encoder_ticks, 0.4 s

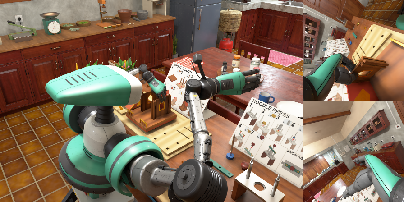R joints 12 117 37 132 52 -66 151, 478 -233 597, 90 38 -20, 43 -86 29, 96, tips 15 -12 123, 21 106 124, 4 106 125, -13 107 122, -28 104 102. L joints 66 63 -48 76 110 -74 -93, 578 350 184, 42 -2 -91, 0 100 -3, 2, tips 15 -38 125, 23 -55 126, 6 -54 126, -10 -43 56, -22 -42 51. Torso joints 254. Base. Camera -274 -742 986, 50 70 -51, 82 -58 0
2186,3384,2467,3553,2637,1293,3763,96,15,-12,123,21,106,124,4,106,125,-13,107,122,-28,104,102,2804,2762,1501,2916,3300,1200,994,2,15,-38,125,23,-55,126,6,-54,126,-10,-43,56,-22,-42,51,254,0,0,2048

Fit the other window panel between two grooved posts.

2186,3384,2467,3553,2637,1293,3764,96,15,-12,123,21,106,124,4,106,125,-13,107,122,-28,104,102,2800,2761,1500,2915,3298,1202,992,0,15,-44,123,23,-51,125,6,-50,124,-10,-43,56,-21,-42,51,254,0,0,2048
